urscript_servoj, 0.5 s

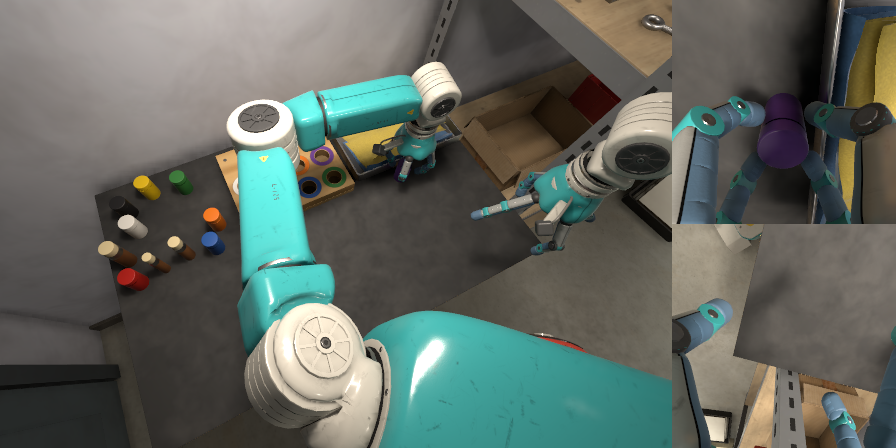R joints 137 26 -115 101 138 -54 55, 370 1 171, 1 0 -100, 95 30 1, 92, tips 0 -53 123, 96 0 108, 0 52 123, -96 0 109. L joints 70 49 -62 92 -99 90 144, 501 213 44, 0 -2 -100, 3 100 -2, 42, tips 0 28 123, 27 0 123, 0 -28 123, -27 0 123. Torso joints 398. Base. Camera 53 261 642, 40 9 -91, 30 -95 4
servoj([2.3940, 0.4544, -2.0109, 1.7632, 2.4134, -0.9402, 0.9558]) # right
rq_move(69) # right
set_thumb([0.000, -0.053, 0.123]) # right
set_index([0.096, 0.000, 0.108]) # right
set_middle([0.000, 0.052, 0.123]) # right
set_ring([-0.096, 0.000, 0.109]) # right
servoj([1.2138, 0.8489, -1.0858, 1.6114, -1.7287, 1.5780, 2.5110]) # left
rq_move(169) # left
set_thumb([0.000, 0.028, 0.123]) # left
set_index([0.027, 0.000, 0.123]) # left
set_middle([0.000, -0.028, 0.123]) # left
set_ring([-0.027, 0.000, 0.123]) # left
set_torso([0.398])
set_base([0.000, 0.000, 0.0000])

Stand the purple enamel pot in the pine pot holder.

rq_move(68) # right
set_index([0.096, 0.000, 0.109]) # right
set_middle([0.000, 0.053, 0.123]) # right
set_ring([-0.097, 0.000, 0.108]) # right
rq_move(203) # left
set_thumb([0.000, 0.020, 0.123]) # left
set_index([0.018, 0.000, 0.123]) # left
set_middle([0.000, -0.018, 0.123]) # left
set_ring([-0.020, 0.000, 0.123]) # left
set_base([0.000, 0.000, 0.0006])
